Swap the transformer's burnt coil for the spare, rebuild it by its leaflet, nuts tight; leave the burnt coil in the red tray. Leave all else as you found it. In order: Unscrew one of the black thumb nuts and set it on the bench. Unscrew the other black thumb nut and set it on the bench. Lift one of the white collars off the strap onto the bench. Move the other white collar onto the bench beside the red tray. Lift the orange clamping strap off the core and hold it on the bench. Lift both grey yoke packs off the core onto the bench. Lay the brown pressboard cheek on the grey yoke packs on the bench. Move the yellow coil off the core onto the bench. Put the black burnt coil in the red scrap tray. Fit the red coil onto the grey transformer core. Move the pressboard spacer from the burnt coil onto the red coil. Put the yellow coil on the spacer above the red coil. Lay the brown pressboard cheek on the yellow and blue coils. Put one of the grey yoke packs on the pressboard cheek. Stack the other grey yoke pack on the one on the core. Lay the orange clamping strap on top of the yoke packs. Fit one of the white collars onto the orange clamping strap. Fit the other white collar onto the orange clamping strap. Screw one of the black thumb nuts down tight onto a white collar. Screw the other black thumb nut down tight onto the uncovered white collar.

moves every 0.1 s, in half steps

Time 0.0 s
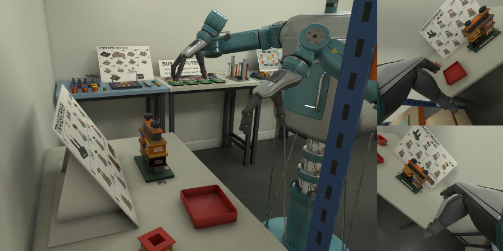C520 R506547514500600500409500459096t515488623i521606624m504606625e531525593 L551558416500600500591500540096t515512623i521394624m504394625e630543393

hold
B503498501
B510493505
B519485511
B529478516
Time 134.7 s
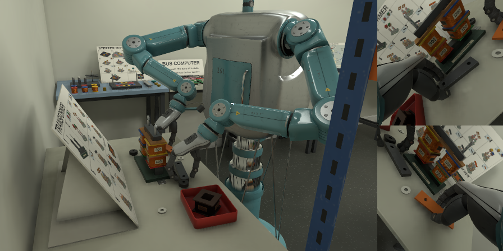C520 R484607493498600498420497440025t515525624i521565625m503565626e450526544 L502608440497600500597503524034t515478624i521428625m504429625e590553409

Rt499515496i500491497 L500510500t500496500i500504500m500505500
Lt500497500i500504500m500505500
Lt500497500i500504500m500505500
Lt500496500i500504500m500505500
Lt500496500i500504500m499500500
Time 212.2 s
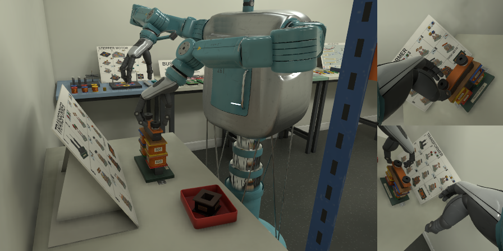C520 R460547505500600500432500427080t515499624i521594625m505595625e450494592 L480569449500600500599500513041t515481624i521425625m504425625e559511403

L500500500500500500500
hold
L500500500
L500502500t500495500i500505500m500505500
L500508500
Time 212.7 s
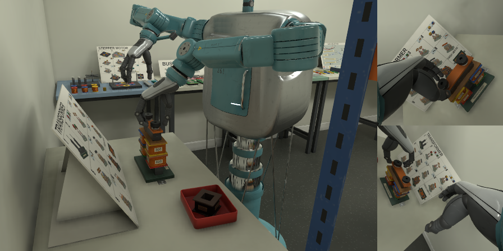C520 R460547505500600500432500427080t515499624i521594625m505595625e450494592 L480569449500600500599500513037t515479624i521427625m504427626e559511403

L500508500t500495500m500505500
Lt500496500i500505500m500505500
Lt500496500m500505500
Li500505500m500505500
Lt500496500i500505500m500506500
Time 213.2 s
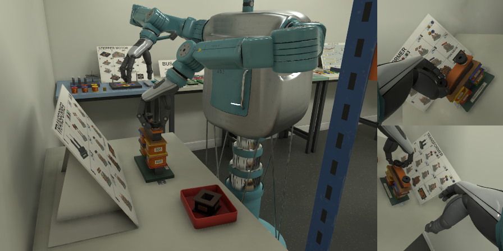C520 R460547505500600500432500427080t515499624i521594625m505595625e450494592 L480570449500600500599500513025t515474624i521433625m504434626e559512403

Lt500501500i500502500m500506500
L502500500500520500500t500496499i500502499m500502499
L504502501500558498500t501488497i499506498m501503498
L504502499500582498500t501480495i499511497m501505497e523476490
L502500500500584500500i499513496m501506497
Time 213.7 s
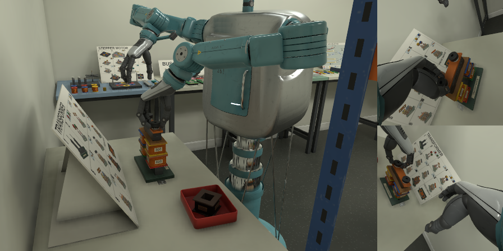C520 R460547505500600500432500427080t515499624i521594625m505595625e450494592 L481570448501600499596499472021t518471624i521433625m504436625e562510401

L502500502502576502500t499484495
L500500502502548502500t497484495
L500500502500520500500
Lt495484495
L503500504500502500500
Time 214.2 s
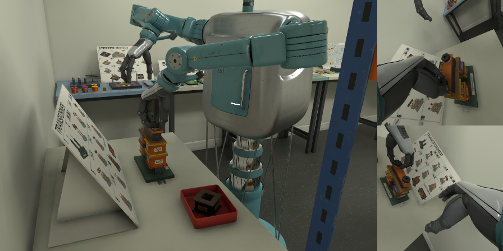C520 R460547505500600500432500427080t515499624i521594625m505595625e450494592 L480570448500600500585500447021t520471624i521434625m504436625e562509401

hold
Lt494484495
Lt496492498i500507498m500503499
Lt501500500i500501500m500501500
Lt500501500i500499500m500499500
Lt500501500i500498500m500498500
L502500502t499502500i500498500m500498500
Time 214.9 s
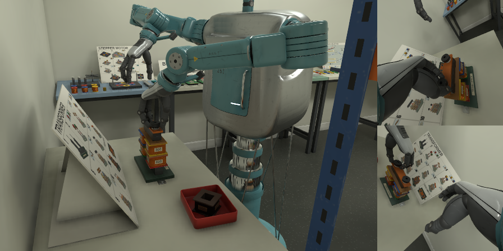C520 R460547505500600500432500427080t515499624i521594625m505595625e450494592 L481570449500600500584500446025t520473624i521432625m503434625e563509401

Lt500503500i500497500m500497500
Lt498508500i500493500m501490500
Lt497507500i500494500
Lt496506500m501494500
hold
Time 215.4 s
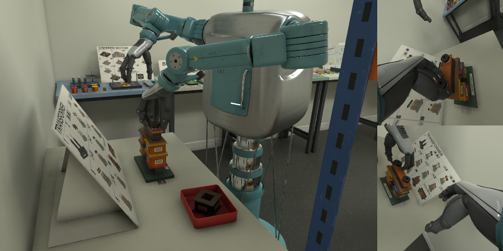C520 R460547505500600500432500427080t515499624i521594625m505595625e450494592 L481570449500600500584500446041t517480624i521425625m504424625e563510401

hold
hold
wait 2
L500490500
L500470500
L503452495t499505500i500495500m500495500e506468499
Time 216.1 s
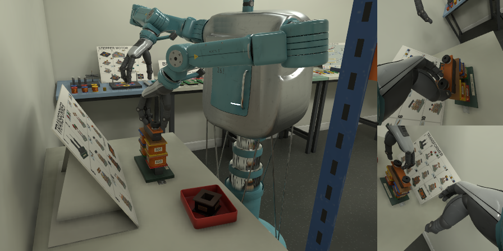C520 R460547505500600500432500427080t515499624i521594625m505595625e450494592 L481567449500600500584500446042t516482624i521425625m504424625e563508401

L512446488t499511500i500489500m500489500e515470495
L530448471t500516500i500484500m500485500e539476488
L551454451t500515500i500486500m500486500
L565458437
L570460432
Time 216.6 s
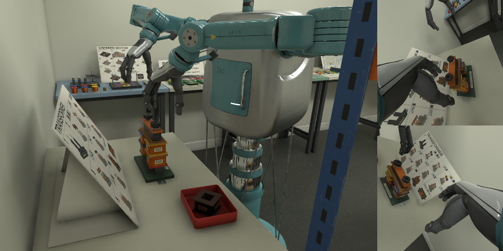C520 R460547505500600500432500427080t515499624i521594625m505595625e450494592 L490554439499600500584501446077t515499625i521407626m504407626e576503398

L570462432
L568462434i500499500
L566462435e579490499
L565464437e571492503
L551482451
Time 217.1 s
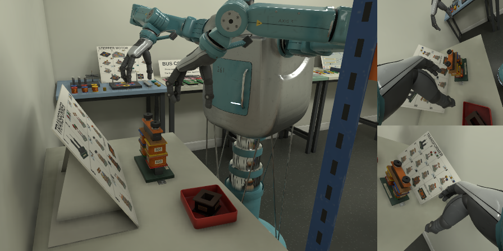C520 R460547505500600500432500427080t515499624i521594625m505595625e450493592 L508544422499600500584501446080t515501624i521406626m504406626e597502396

L528512473
L508522489
hold
hold
L500500500
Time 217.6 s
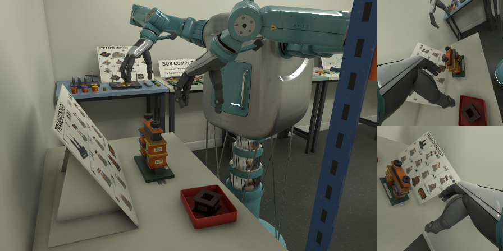C520 R460547505500600500432500427080t515499624i521594625m505595625e450494592 L512547419500600500584500446080t515501624i521406626m504406626e601504396

hold
hold
hold
hold
hold
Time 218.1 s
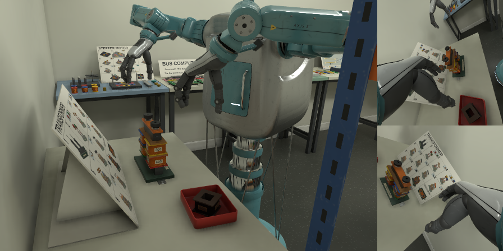C520 R460547505500600500432500427080t515499624i521594625m505595625e450494592 L512547419500600500584500446080t515501624i521406626m504406626e601504396

hold
hold
hold
hold
hold
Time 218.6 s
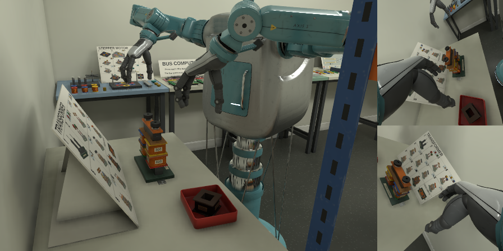C520 R460547505500600500432500427080t515499624i521594625m505595625e450494592 L512547419500600500584500446080t515501624i521406626m504406626e601504396

done
